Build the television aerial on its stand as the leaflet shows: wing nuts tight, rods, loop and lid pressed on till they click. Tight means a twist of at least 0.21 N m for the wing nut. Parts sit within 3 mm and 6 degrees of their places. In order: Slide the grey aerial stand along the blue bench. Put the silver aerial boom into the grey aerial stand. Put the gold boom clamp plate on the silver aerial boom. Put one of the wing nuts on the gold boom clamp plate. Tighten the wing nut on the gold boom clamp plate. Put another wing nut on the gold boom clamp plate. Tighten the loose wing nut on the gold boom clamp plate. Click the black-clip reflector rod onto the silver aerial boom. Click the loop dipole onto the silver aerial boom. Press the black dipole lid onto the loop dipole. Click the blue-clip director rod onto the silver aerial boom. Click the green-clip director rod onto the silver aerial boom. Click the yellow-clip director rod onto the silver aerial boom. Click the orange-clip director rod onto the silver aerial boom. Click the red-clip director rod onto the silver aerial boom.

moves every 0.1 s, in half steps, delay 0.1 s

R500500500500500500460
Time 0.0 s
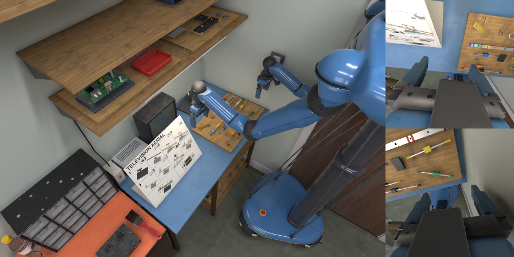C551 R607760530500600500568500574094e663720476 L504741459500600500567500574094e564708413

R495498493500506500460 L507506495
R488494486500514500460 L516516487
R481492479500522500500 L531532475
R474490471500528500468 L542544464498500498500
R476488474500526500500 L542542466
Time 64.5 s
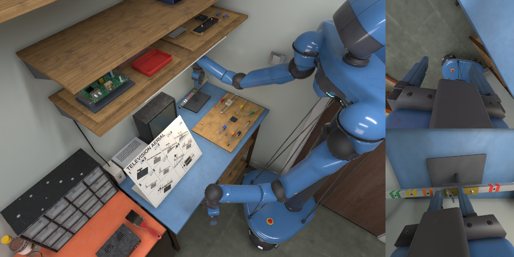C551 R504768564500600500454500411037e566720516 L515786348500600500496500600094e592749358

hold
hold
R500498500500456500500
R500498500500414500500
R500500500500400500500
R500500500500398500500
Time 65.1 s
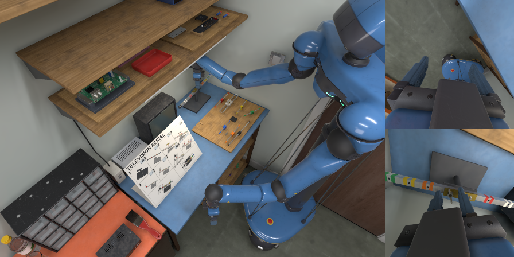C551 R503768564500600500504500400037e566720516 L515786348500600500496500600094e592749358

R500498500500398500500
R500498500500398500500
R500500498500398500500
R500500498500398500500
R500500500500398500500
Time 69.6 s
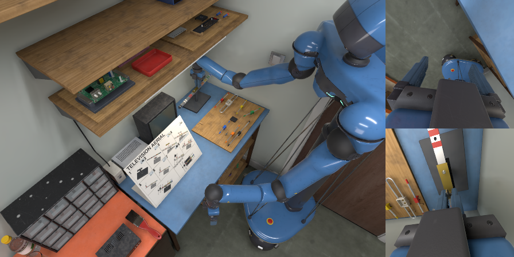C551 R503768564500600500425500567011e565720516 L515786348500600500496500600094e592749358

R498498500500602500500
R498498500500602500500
R498498500500602500500
R498498500502602500500
R498498500502602500500
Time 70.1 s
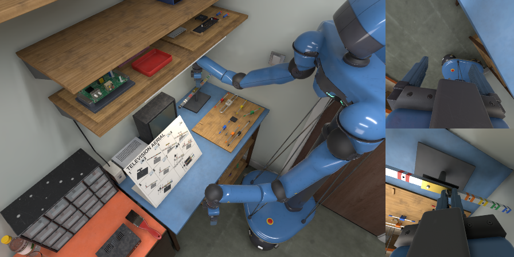C551 R503768564500600500514500599011e565720516 L516786348500600500496500600094e592749358

R498498502500602500500
R498498502500602500500
R498498502502602500500
R498498502502602500500
R498498502502602500500
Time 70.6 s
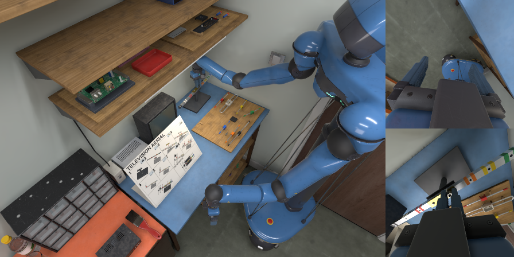C551 R503768564500600500590500544011e565720516 L516786347500600500496500600094e592749358

R498498502502602500500
R500498502502602500500
R500498502502602500500
R500498502502602500500
R500498502502602500500
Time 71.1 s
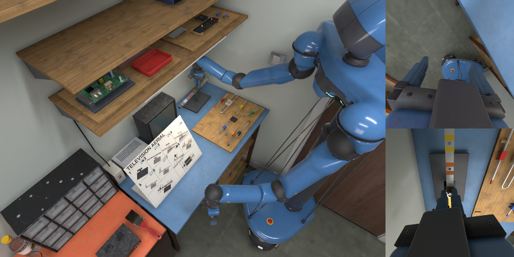C551 R503768564500600500582500443011e566720516 L515786348500600500496500600094e592749358

R500498502500602500500
R500498502500602500500
R500498502500602500500
R500498500500602500500
R500498500500602500500
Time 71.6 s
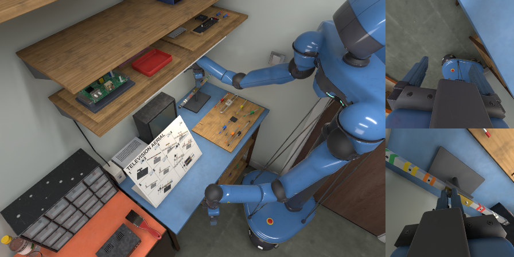C551 R503768564500600500508500400011e566720516 L515786348500600500496500600094e592749358

R500498500500596500526
R500498500500558500500
R500498500500520500500
hold
hold
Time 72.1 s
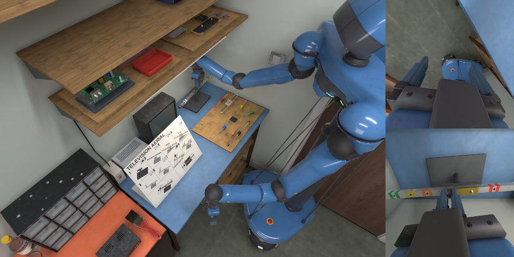C551 R503768564500600500454500411020e566720516 L515786348500600500496500600094e592749358

hold
hold
hold
R502500500500456500500
R502500500500414500500
R502500500500400500500
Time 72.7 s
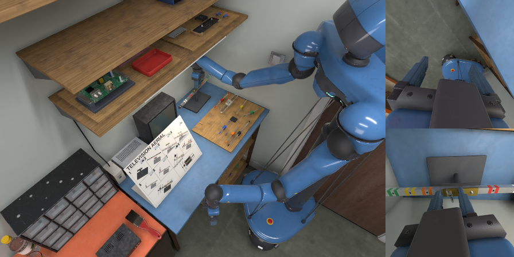C551 R503768564500600500466500406037e566720516 L515786348500600500496500600094e592749358

R500500500500398500500
R500500500500398500500
R500500500500400500500
R502500500500400500500
R502498500500398500500
